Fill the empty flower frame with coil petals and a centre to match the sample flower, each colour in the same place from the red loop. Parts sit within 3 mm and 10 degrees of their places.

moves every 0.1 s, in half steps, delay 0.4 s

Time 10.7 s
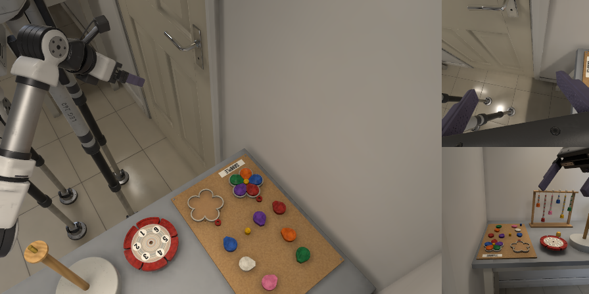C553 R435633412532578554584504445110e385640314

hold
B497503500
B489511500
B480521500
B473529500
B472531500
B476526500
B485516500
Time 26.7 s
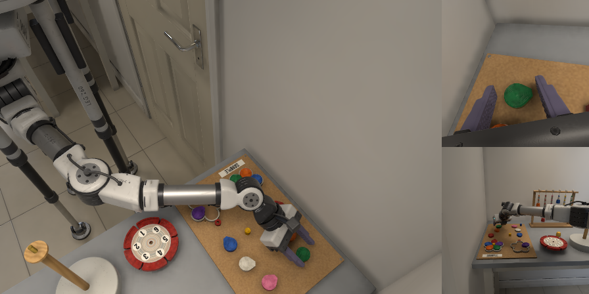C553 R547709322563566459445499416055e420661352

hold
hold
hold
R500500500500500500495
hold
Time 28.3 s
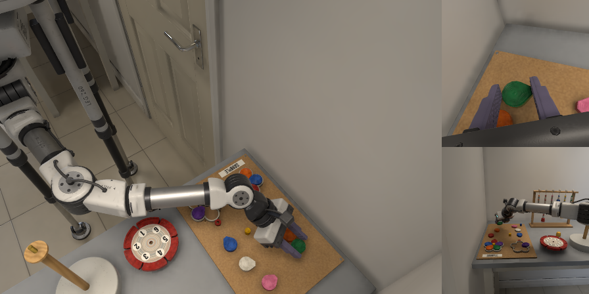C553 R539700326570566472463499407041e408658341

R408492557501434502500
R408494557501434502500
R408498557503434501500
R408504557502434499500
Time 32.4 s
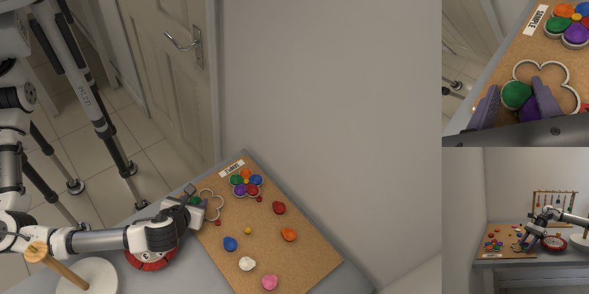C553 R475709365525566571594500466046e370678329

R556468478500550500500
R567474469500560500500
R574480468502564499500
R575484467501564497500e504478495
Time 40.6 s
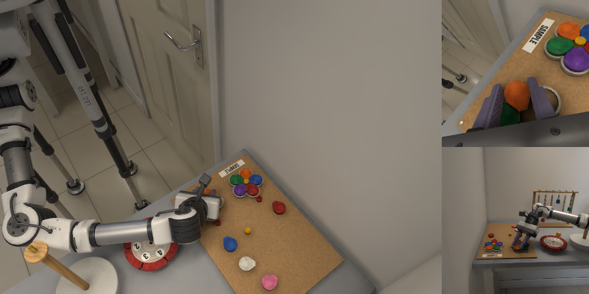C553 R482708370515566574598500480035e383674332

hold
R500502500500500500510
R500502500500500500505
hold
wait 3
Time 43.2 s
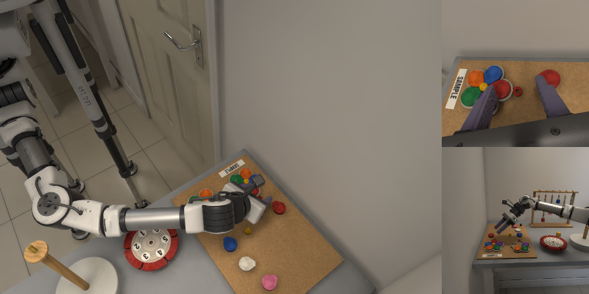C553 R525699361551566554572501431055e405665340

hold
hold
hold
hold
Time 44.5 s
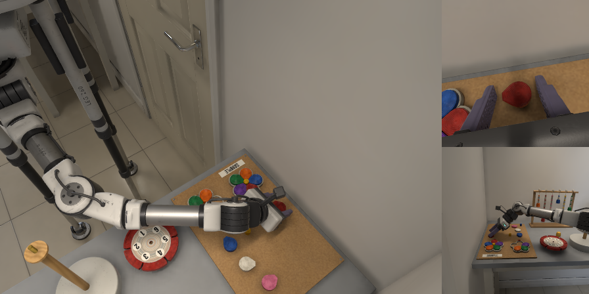C553 R536710359559567545561500420055e411668345

hold
R500500500
hold
R500500500500500500495
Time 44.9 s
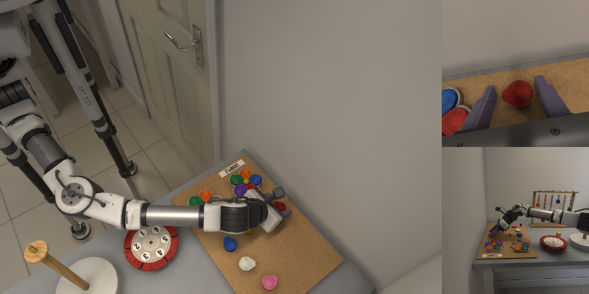C553 R536710359559567545561500420055e411668345

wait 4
R500480500
R496460500
R477452499500502500500
R451460496
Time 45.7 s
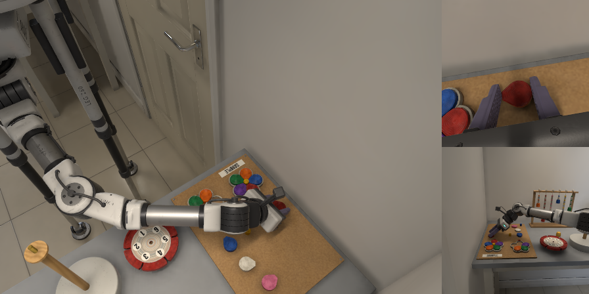C553 R536710359559567545561500420041e411668345

R424468492500502500500
R408476492500502500500
R400484494
R398490495501502502500
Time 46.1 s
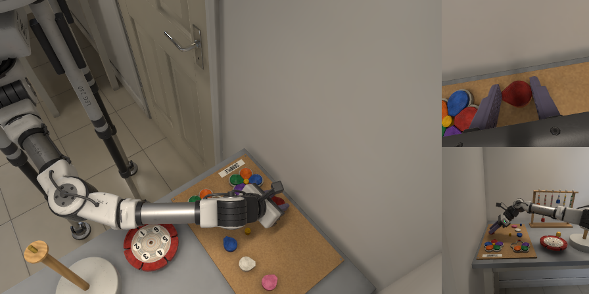C553 R531702358560567544560500420041e406664340

R398500495
R399510492501502502500
R406520493
R416528494500502500500
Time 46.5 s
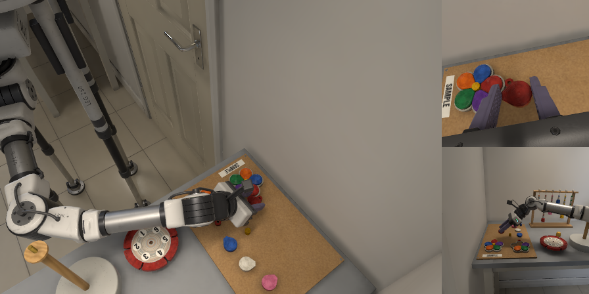C553 R512698357561567543558500419041e386664330

R437530497
R459526499
R481516499
hold
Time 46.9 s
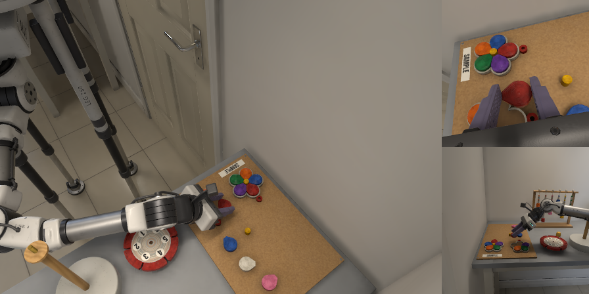C553 R493701356561567542557500418041e367666326

hold
hold
hold
R500502500
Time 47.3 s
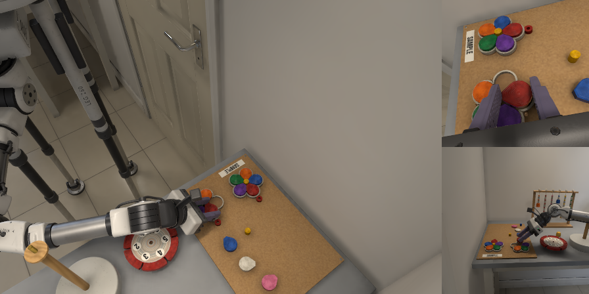C553 R487705355561567542557500417041e361669326

R501506502
R503510501
R503508501
R500506500
R498506501
R497506499
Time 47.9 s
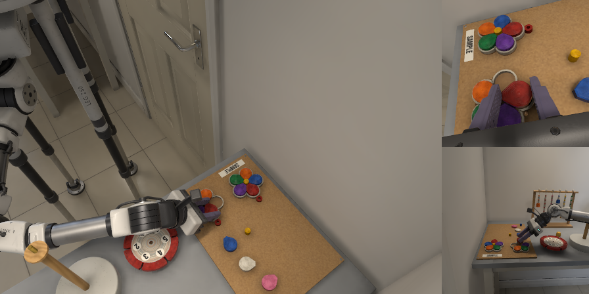C553 R487706356561567542557500418041e361669326

R498506501
R498506501
R500506500
R500506500
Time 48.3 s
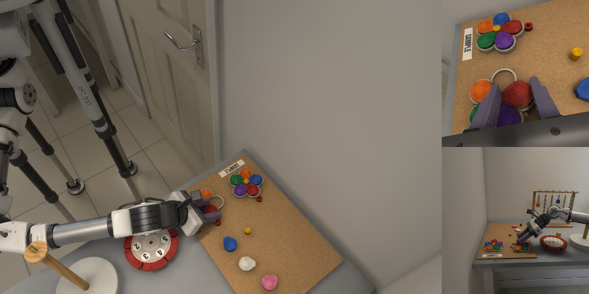C553 R487707356561567542557500418041e361670326

R500508500
R500510500
hold
hold
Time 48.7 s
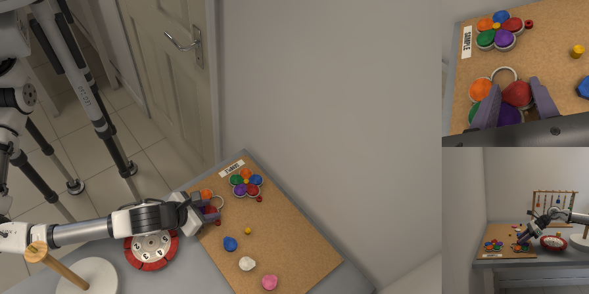C553 R487708356561567542557500418041e361670326

R500502500501500502510
R500502500501500502505
hold
hold
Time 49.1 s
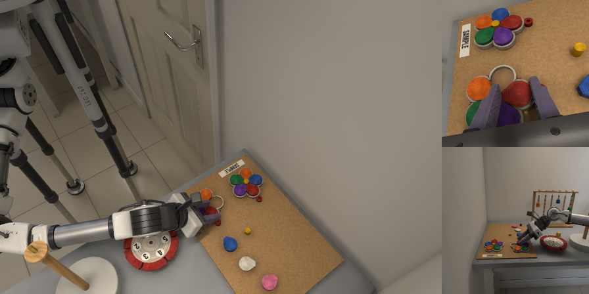C553 R487709356561567542557500418041e361671326

hold
hold
hold
hold
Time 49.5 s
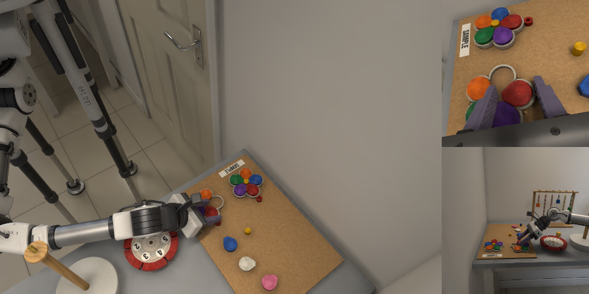C553 R487709356561567542557500418046e361671326

R500480500
R502462499500504500504
R504454491500518500500
R510462481500532500500
R515472472500546500500
R518480466500554500500
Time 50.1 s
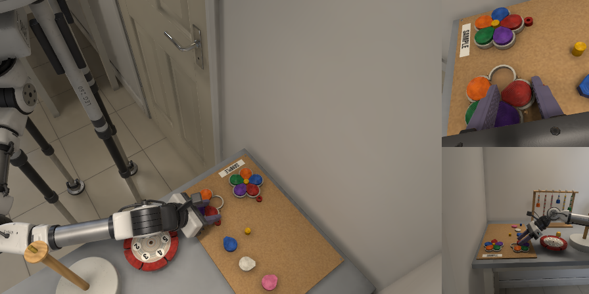C553 R487707356561567542556501417046e361669326

R519486463500560500500
R519490463500560500500e512476498
R519494463500560500500
R520496460500562500500
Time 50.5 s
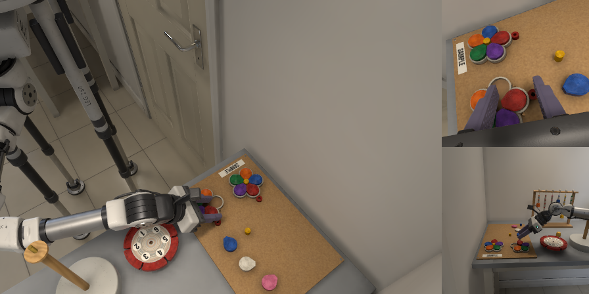C553 R489700351569568526534501406050e359659324

R520498460500562500500
R518500461501562502500
R518506461501562502500
R516508462501562502500
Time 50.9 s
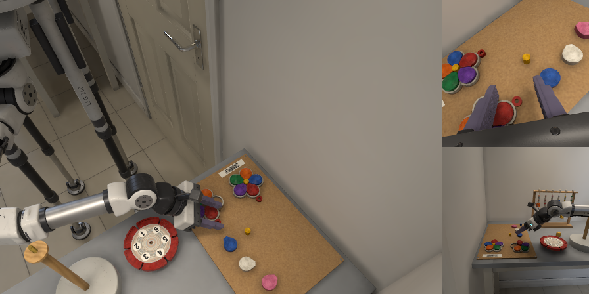C553 R493699344573568495494500400050e364657324

R515516465500560500500
R513522468500558500500e573510523
R509528477499548503500e563504521
R505524484499534503500e548506518
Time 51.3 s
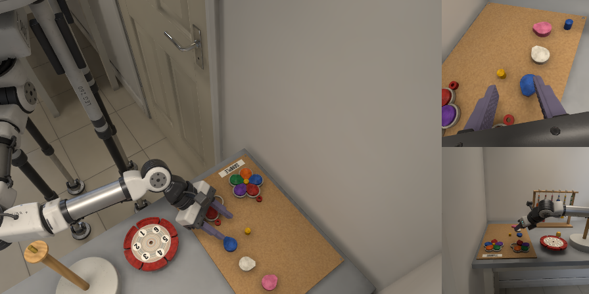C553 R497699336564568466453500412050e376660326

R501516493500518500500
R501506497500508500500
hold
R500500500
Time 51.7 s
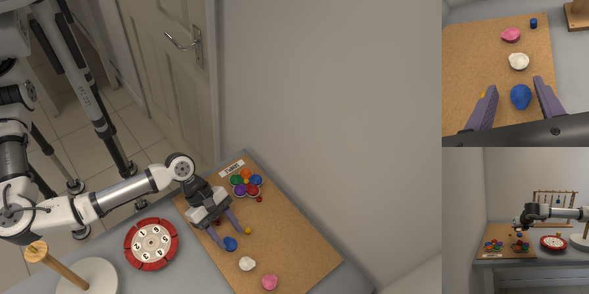C553 R499703330547569445424500434050e388662330

hold
hold
hold
R500514500
